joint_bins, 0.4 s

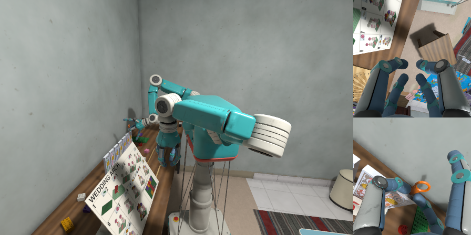R joints 111 40 -130 124 -152 82 56, 526 -221 219, 87 -23 -43, -25 -97 0, 10, tips 0 -12 111, 75 0 122, 0 12 111, -96 0 108. L joints 60 113 -36 128 -60 95 -89, 285 412 359, 0 0 -100, -62 -79 0, 23, tips 0 18 123, 18 0 123, 0 -18 123, -18 0 123. Torso joints 449. Base. Camera 324 920 710, -12 -93 -33, -99 12 3

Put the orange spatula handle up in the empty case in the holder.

128 128 128 128 128 128 128 38 128 124 129 132 128 126 128 133 129 128 128 128 128 128 128 128 128 128 128 47 128 128 128 128 128 128 128 128 128 128 128 128 128 128 128 128
